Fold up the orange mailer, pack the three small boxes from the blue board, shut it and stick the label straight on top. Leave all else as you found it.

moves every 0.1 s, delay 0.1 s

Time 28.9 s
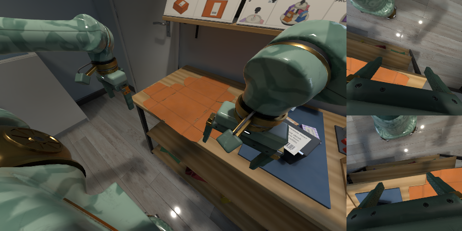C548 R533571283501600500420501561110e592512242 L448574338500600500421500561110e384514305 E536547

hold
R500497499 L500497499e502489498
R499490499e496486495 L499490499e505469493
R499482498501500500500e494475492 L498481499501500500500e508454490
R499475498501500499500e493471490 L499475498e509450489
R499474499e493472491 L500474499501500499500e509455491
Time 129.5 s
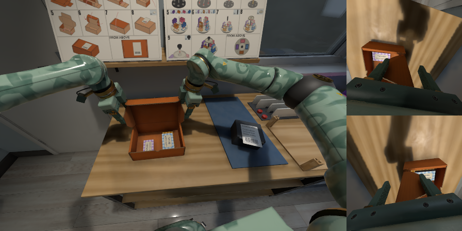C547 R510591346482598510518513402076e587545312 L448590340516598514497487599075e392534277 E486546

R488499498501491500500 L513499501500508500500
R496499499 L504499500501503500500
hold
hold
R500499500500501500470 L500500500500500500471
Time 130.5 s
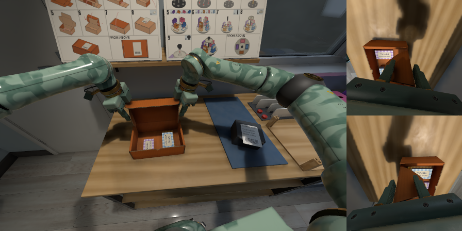C547 R506591346481598508527513405046e583545314 L452590340517598512507486599046e396536279 E486546

R502500488510501501500 L500500489509500502500
R503499485511501500500 L499499486511500502500
R503501485512501500500 L500500485512500502500
R503506484514501501500 L501506485514500502500
R503512483514500502500 L502512483514500502500e486506487
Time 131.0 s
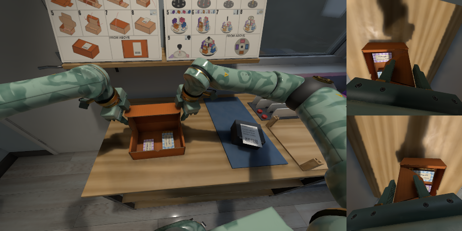C547 R507592339481594527526531409046e588546312 L452591334514594530508469595046e389536274 E486546

R502515482509500501500 L503515482509500501500
R501518482 L503518482
R501522484497500500500 L502522484497500499500
R501524487494500499500 L501523487494500499500
R501516492495500499500 L501515492495500499500
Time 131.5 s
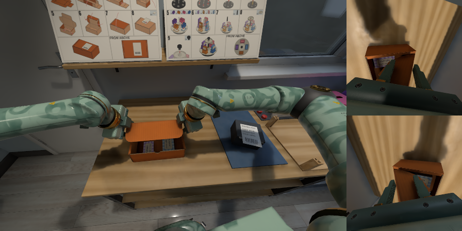C547 R508602331479591535526540412046e592551310 L453601325514591538508461592047e384541270 E486546

hold
hold
hold
L492483500
L485465499
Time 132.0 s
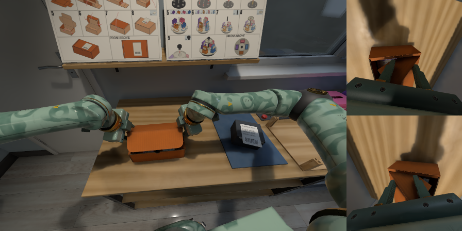C547 R508604329480592533526537411046e592553309 L453603324514592535508463593046e383542269 E486546

L487454499
R500501499 L495454498497499501500
L510465494486497502500
L524479489475494504513
L532490487469493505500
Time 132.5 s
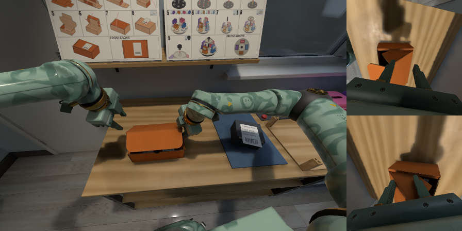C547 R508604329480592533526537411046e592553309 L451582322511597523506476597046e383529269 E486546

L535495486467493505527
L538501486470493504500
L539508488475494503511
L533522493485496502500
L523533498
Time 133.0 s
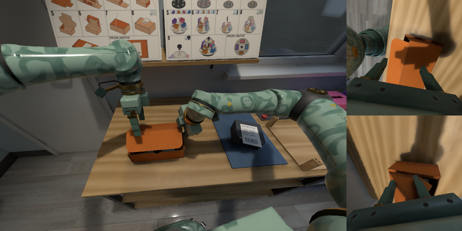C547 R508604329480592532526537411046e592553309 L470583315502596472494528596084e411520285 E486546

L512527500504500500500
L504514501509500500495
L500506501511500500500
L499506501512500501495
L499506503516500501500e491494496
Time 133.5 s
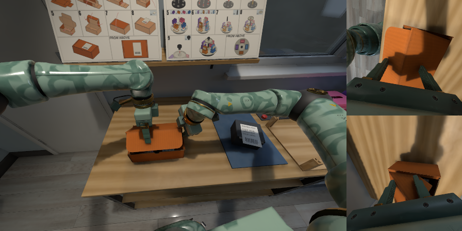C547 R508604329480592532526537411046e592553309 L475594316501598482493518598075e415526287 E486546

L499506505519500502489
L499505506521500502500
L500505506520500502486
L500503504513500501500
hold
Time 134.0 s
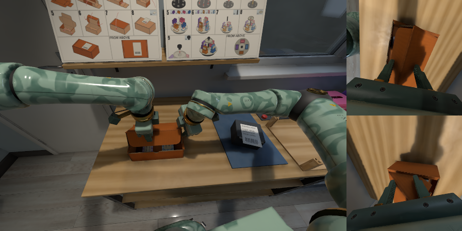C547 R508604329480593532526537411046e592553309 L474596318499599514492486599051e411523285 E486546

hold
hold
R508486501
R514472501e514481496 L499502500501500500500
R512463501 L498506497506501501500
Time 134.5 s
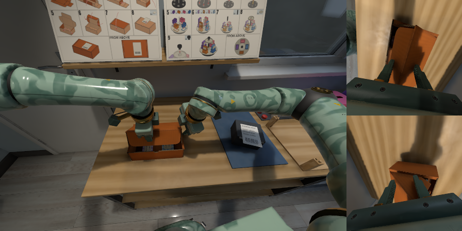C547 R511600329480593532526537411046e593552309 L474597318499598518493482598051e411523285 E486546

R507460500 L496512494512502501500
R504458500 L496513494513502501500
R503461500 L499512494511501501500
R502476500 L500513494509500501500
L501513492506500501505
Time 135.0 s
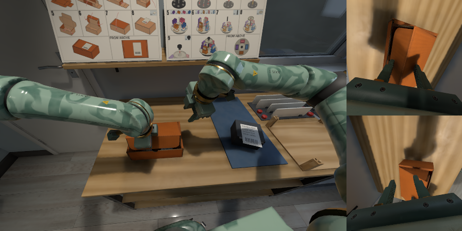C547 R514581330480592532526537411046e596541308 L473602316498594535495465594051e409525285 E486546

L501509490495500500500
L501503488483500499517
L500502488477500498500
L501504489477500498500
L501510490481500498500
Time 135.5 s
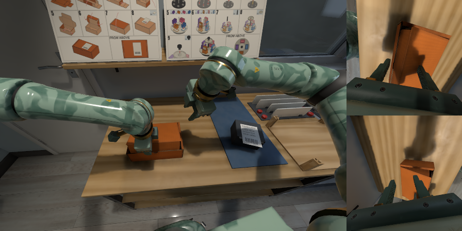C547 R514580330480593532526537411046e596539308 L473605311499598521495479598070e409526285 E486546

L501514492487500499500
L500515494493500500500
R500499499 L500514496497500500500
L500510498
L500505498
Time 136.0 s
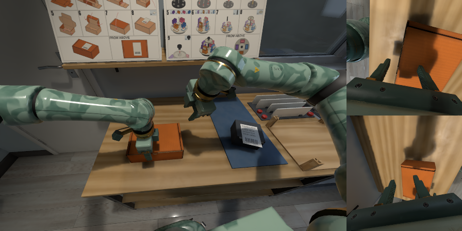C547 R514580330480593532526537411046e596539308 L474612308500600500495500600070e410532286 E486546

L500502499
hold
L500501499
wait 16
R499499500
hold
hold
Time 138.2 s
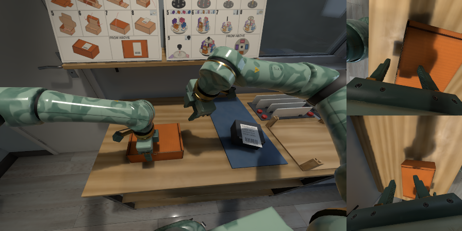C547 R514579330480593532526537411046e596539308 L474613308500600501495499600070e410533286 E486546

hold
L499482499
L495464498500501500500
L482463495501504501500
L468474492501507501495
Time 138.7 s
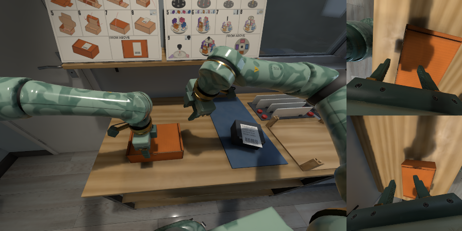C547 R514579330480593532526537411046e596539308 L472603307500600501496499600070e408528285 E486546

L459485491502509501500
L455492490503510502495
L455495489503510502500
L455495488502510502495
L454495488502509502500
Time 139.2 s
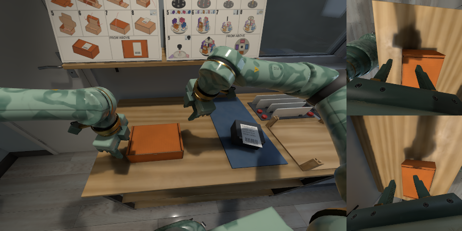C547 R514579330480593532526537411046e596539308 L452597303499600506511495599060e389524273 E486546

L454496489502509502495
L454496489503510503500
L454496489503510503490
L454495489502510502500
L458495489502509502500
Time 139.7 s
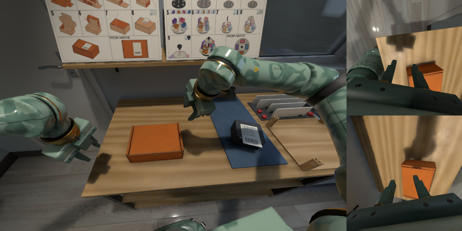C547 R514579330480593532526537411046e596539308 L425595297497599512531490594040e371527252 E486546

L474497492
L491499497
hold
hold
L500500500500500500500
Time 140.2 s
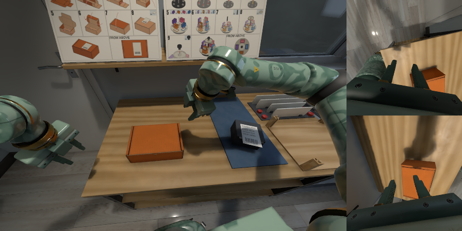C547 R514579330480593532526536410046e596539308 L416594295497599514537489592040e365530240 E486546

hold
B496501500
B484503500
B468505500
B456507500
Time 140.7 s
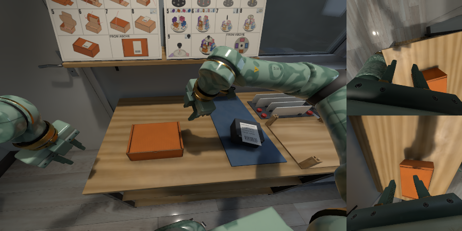C547 R514580329480593532526536410046e596539309 L416594295497599513537489592040e365530240 E486546

B451508500
B455508500
B466506500
B482503500
hold
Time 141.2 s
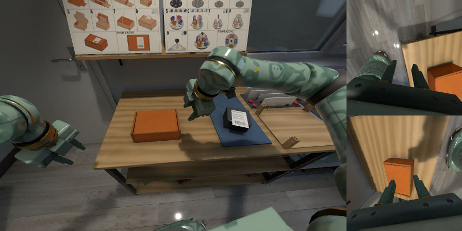C547 R514579330480592532526537411046e596539310 L416594296497599514537488592040e365530242 E486546

hold
hold
hold
hold
hold
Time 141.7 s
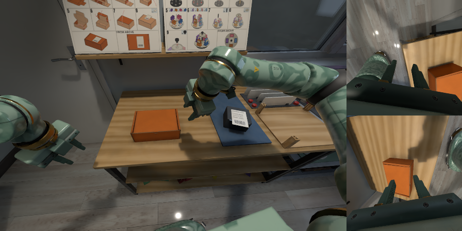C547 R514579330480593532526537411046e596539309 L416594295497599514537488592040e365530240 E486546

R522509504504503503500
R544517507508507505497
R555521507509509507500
R554521508509508507500
R552521508510508507500
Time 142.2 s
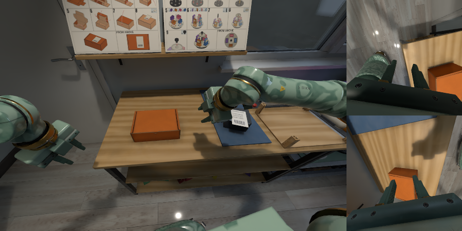C547 R531587332476587544514548413043e611544296 L416594295497599514537489592040e365530240 E486546

R552520508510508507496
R553520507509507507500
R553520507509507507500
R552520508509507508500
R552520508509506508493e512485458
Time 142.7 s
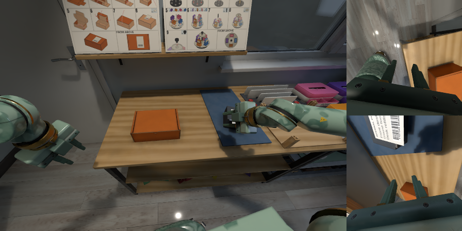C547 R560598336473574562494563422039e631541264 L416594295497599514537488592040e365530240 E486546

R552519507509506509500e507493464
R549517507508505509500e505500470
R531511503504503505500
hold
R500499500500500500500
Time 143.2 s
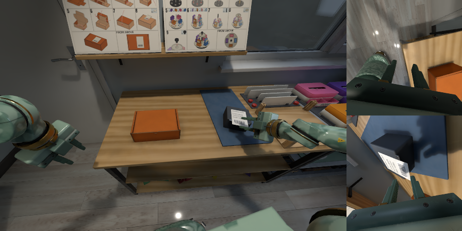C547 R582607339470562573479570432032e634537247 L416594295497599514537489592040e365530240 E486546

hold
hold
hold
hold
R499500499501500500500
R499501499
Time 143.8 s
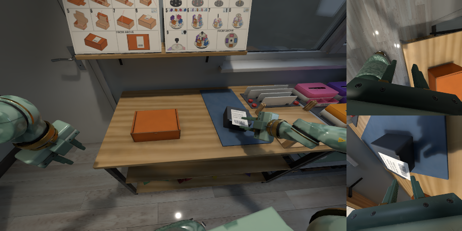C547 R582606339470562573479570432032e634537247 L416594295497599514537489592040e365530240 E486546

Re500508497
Re500510496
hold
Re500509496
hold
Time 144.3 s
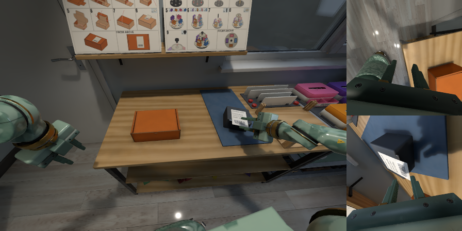C547 R581607339470561573479571432032e634540245 L416594295497599514537489592040e365530240 E486546

R500499500e500510495
Re500510494
hold
R502502501e499508498 Le500500499
R504508503e499509500
